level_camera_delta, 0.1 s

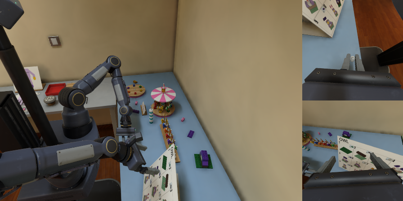R -11 648 454, 65 71 29, 41 0 -91, 110. L -158 909 718, 1 72 -69, -100 0 -1, 14. Base. Camera 987, -1 61 79, 100 1 0

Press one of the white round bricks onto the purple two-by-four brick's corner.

R500500500500500500500 L534455495500486500486 B500500500
